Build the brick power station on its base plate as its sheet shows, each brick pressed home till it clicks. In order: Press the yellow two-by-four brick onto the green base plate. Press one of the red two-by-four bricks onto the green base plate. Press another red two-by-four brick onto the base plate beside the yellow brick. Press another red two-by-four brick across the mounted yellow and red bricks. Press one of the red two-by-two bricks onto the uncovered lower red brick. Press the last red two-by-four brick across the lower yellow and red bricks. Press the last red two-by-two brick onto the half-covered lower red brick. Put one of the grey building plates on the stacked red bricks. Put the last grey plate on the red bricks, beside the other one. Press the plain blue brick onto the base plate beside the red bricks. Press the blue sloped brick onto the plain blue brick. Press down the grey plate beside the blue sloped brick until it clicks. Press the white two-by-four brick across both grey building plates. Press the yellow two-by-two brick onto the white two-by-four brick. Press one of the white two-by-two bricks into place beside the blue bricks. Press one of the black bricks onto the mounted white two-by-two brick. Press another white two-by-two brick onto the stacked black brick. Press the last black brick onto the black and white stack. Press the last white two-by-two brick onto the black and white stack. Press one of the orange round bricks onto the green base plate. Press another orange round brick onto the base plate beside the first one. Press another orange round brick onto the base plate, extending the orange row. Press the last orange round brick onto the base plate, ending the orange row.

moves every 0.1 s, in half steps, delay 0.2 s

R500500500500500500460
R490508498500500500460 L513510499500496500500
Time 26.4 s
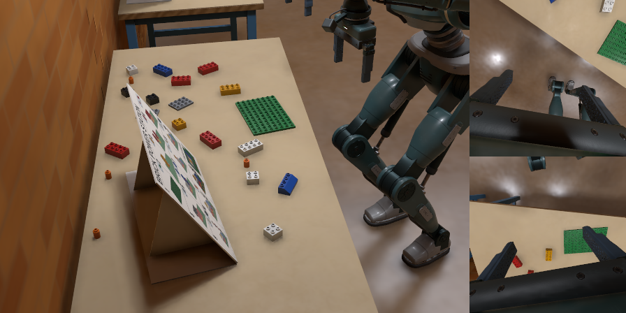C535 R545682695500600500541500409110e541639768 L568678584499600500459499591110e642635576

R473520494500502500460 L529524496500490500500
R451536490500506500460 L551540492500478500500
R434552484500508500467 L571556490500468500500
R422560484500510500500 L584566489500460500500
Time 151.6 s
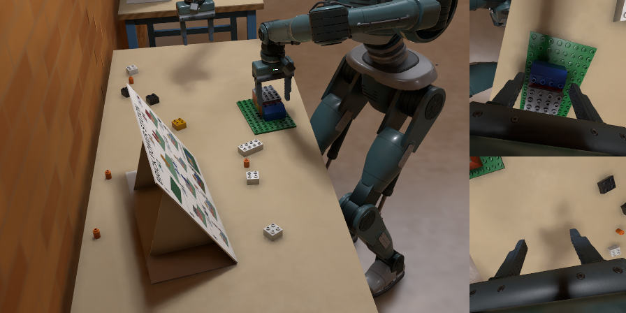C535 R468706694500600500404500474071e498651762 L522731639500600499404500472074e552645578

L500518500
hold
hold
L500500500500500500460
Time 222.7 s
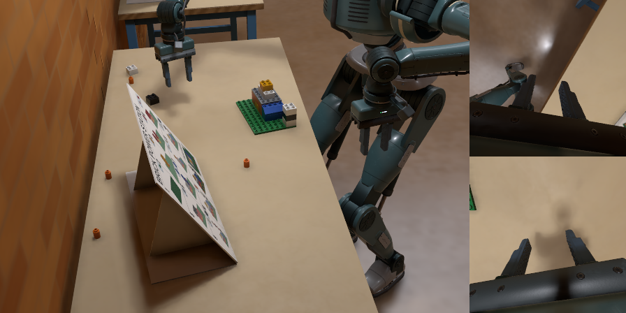C535 R450725664503600492413499451058e481648732 L576706538500600500404500471040e650647543

R432526525507494504500
R454530517505496503500
R478534510
R491528502
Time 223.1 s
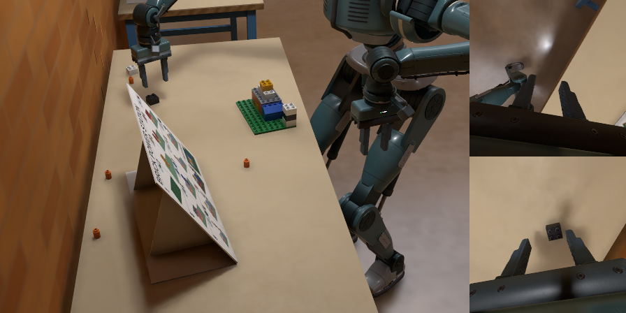C535 R432729671501600498415500447058e479651725 L576706538500600500404500471040e650647544

hold
R500502500
hold
hold
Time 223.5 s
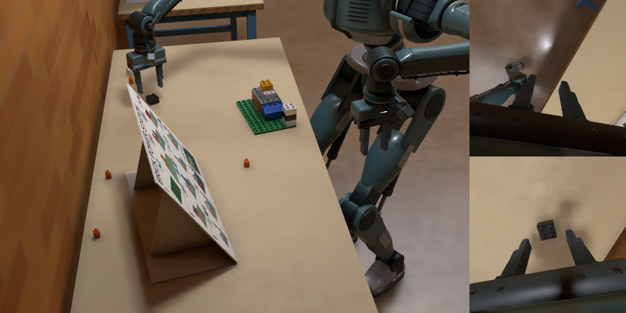C535 R429734672501600500416500446058e478654723 L576706538500600500404500471040e650647543

R502520500500500500492
R502538498
R502544498
R502536500
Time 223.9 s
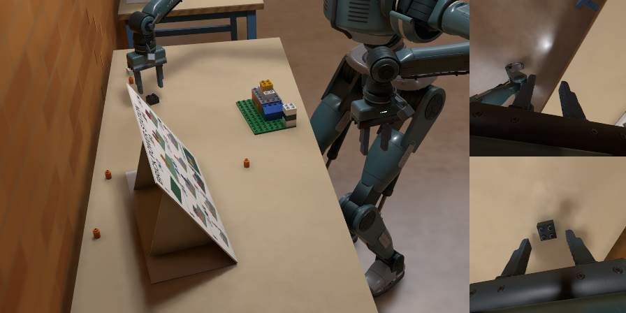C535 R429736673500600500416500446054e478655723 L576706538500600500404500471040e650647543

R500522500
hold
hold
R500500500502500500472
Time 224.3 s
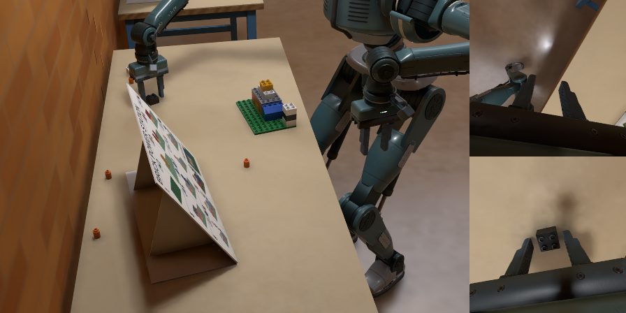C535 R430743672500600500416500446050e478658721 L576706538500600500404500471040e650647543

hold
hold
hold
hold
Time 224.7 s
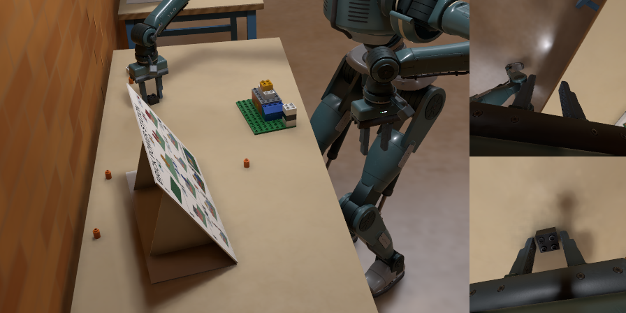C535 R430743672500600500416500446042e478658720 L576706538500600500404500471040e650647543

hold
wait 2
R500476500
R502454500
R509444498498502500500e500466518
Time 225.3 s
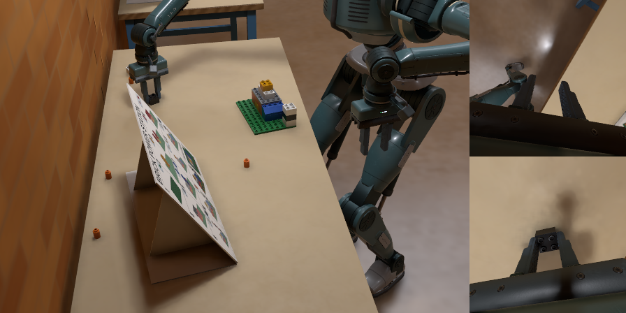C535 R430743672500600501416501446031e478658720 L576706538500600500404500471040e650647543

R520448494
R547456481500504500500
R574466470502506500500
R589472465500506500500
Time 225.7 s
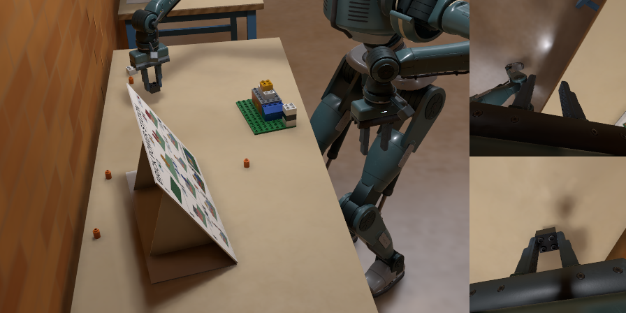C535 R433731671500600500415500447031e479652724 L576706538500600500404500471040e650647543

R596478463500506498500
R600484459500506498500
R603486458500508498500
R602488460500508498500e499482487
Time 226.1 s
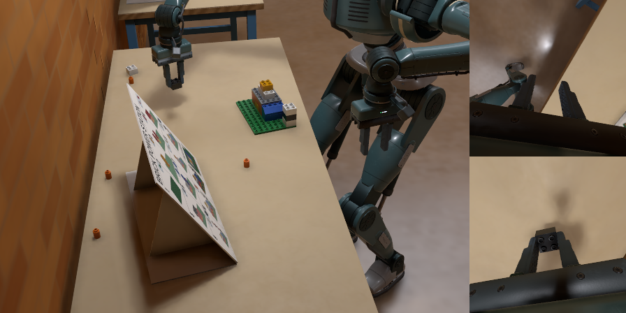C535 R450726664499600500413500451031e480648729 L576706538500600500404500471040e650647543

R602488460500508498500e497480477
R602486460500508498500
R603486458500508500500
R600488459500508500500
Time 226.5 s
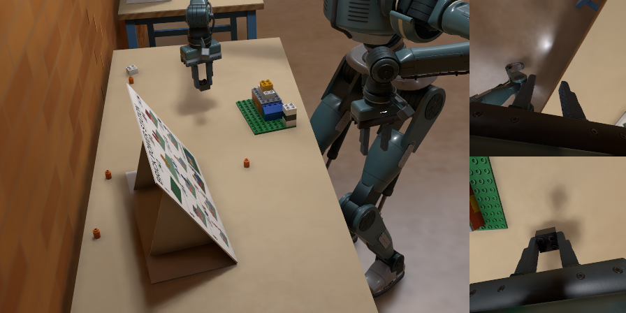C535 R475723654500600501410500457031e479644726 L576706538500600500404500471040e650647543

R602488460500508498500
R602488460498508498500e499482436
R602488460498508498500e503482425
R603486458500508498500e504488419
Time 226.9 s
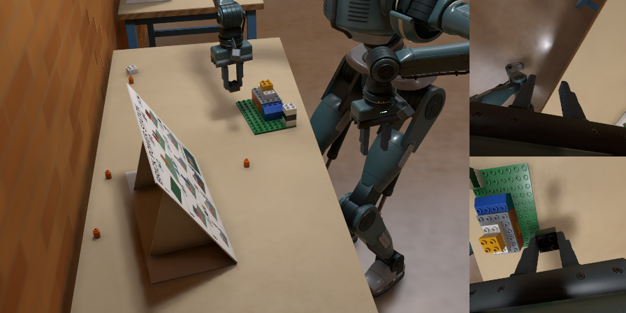C535 R497720646500600501407500462031e478642715 L576706538500600500404500471040e650647543

R603488458500508500500e510492410
R598496461500508500500e514494413
R593502464
R575510471498504498500
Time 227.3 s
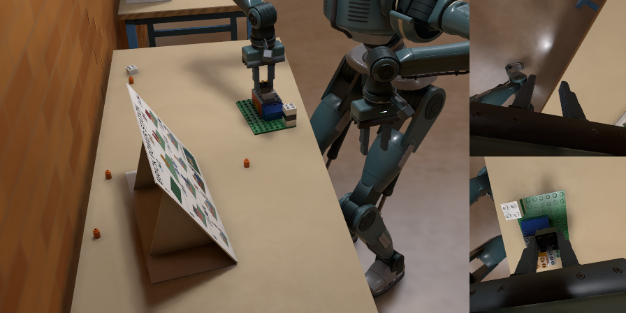C535 R519718637500600501405500468031e479639698 L576706538500600500404500471040e650647543

R555520479498504498500
R531530488
R511532494500502500500
R500522498
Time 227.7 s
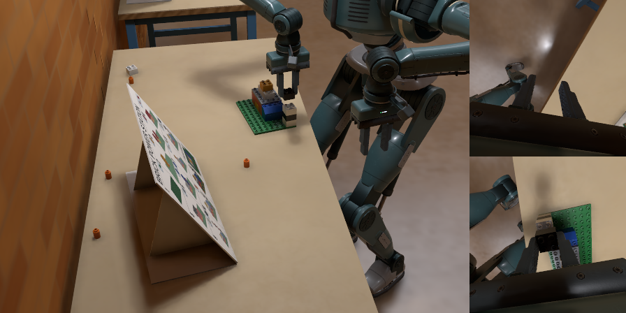C535 R534721631501600501404501471031e483640681 L576706538500600500404500471040e650647543

hold
hold
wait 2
R500504502
R499506504
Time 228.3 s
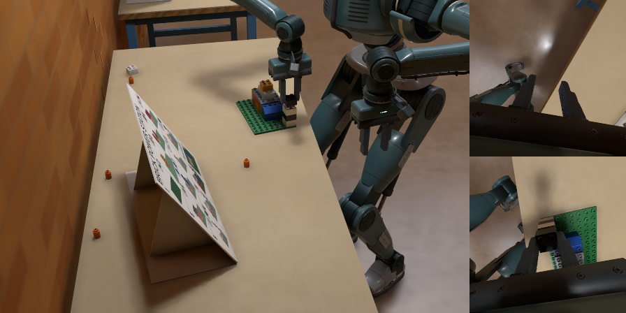C535 R534724630500600501404500471031e484643679 L576706538500600500404500471040e650647543

R499508504
R500508502
R500508500
R500510500
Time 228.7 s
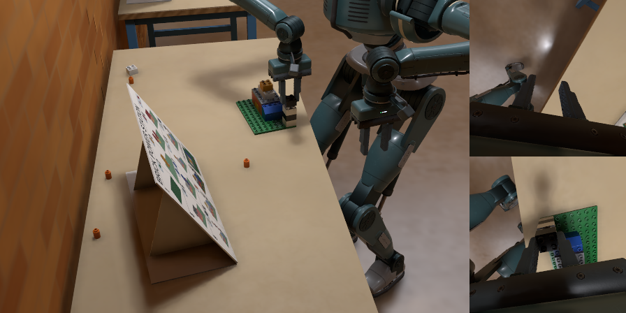C535 R534725631500600501404500471031e484644679 L576706538500600500404500471040e650647543

R500516500
R500526500
R500528500
R500526500
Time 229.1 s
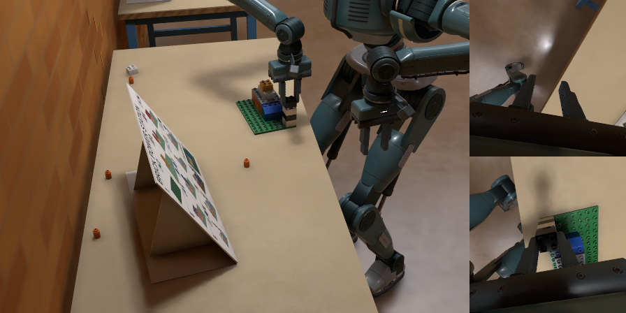C535 R534726631500600500404500471031e484644679 L576706538500600500404500471040e650647543

R500520500
R500514500
R500512500
hold
